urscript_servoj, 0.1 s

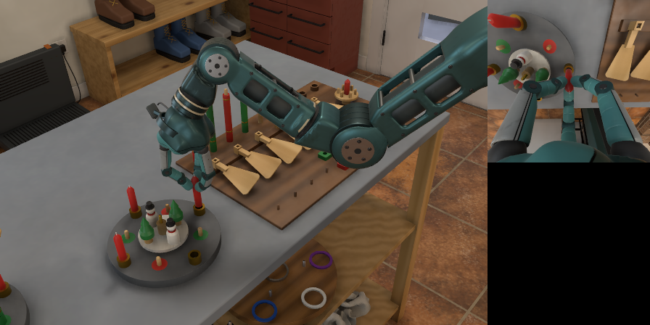R joints -50 37 90 15 -91 160, 397 417 98, -1 -2 -100, -26 -97 2, 8, tips 0 -11 152, 11 6 152, -11 6 152. Torso joints 635. Base. Camera -298 685 690, 70 -38 -60, -51 -86 -5
servoj([-0.8670, 0.6500, 1.5734, 0.2700, -1.5967, 2.7975])
rq_move(242)
set_thumb([0.000, -0.011, 0.152])
set_index([0.011, 0.006, 0.152])
set_middle([-0.011, 0.006, 0.152])
set_torso([0.635])
set_base([0.000, 0.000, 0.0000])

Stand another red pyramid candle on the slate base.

servoj([-0.8678, 0.6451, 1.5687, 0.2683, -1.5859, 2.7940])
rq_move(237)
set_thumb([0.000, 0.008, 0.140])
set_index([-0.015, -0.008, 0.133])
set_middle([0.015, -0.007, 0.134])
set_base([0.000, 0.000, 0.0003])
